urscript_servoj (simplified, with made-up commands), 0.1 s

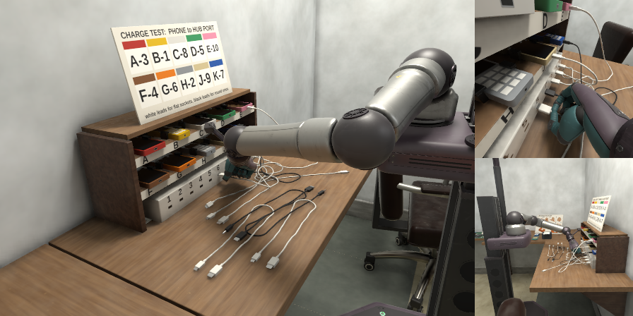R joints -74 99 -74 99 64 43 99, 558 50 22, 48 -5 -88, -11 -99 0, 0, tips 17 39 105, 20 49 106, 7 43 70, -9 40 61, -21 40 55. Torso joints 743. Base. Camera 111 922 479, 40 -84 -37, -91 -41 -5
servoj([-1.2841, 1.7333, -1.2932, 1.7200, 1.1175, 0.7513, 1.7331])
rq_move(255)
set_thumb([0.017, 0.039, 0.105])
set_index([0.020, 0.049, 0.106])
set_middle([0.007, 0.043, 0.070])
set_ring([-0.009, 0.040, 0.061])
set_little([-0.021, 0.040, 0.055])
set_torso([0.743])
set_base([0.000, 0.000, 0.0000])

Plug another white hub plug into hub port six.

servoj([-1.2554, 1.7347, -1.3039, 1.6870, 1.1083, 0.7560, 1.7354])
set_thumb([0.020, 0.059, 0.092])
set_index([0.024, 0.031, 0.092])
set_middle([0.007, 0.043, 0.067])
set_ring([-0.009, 0.040, 0.058])
set_little([-0.020, 0.040, 0.054])
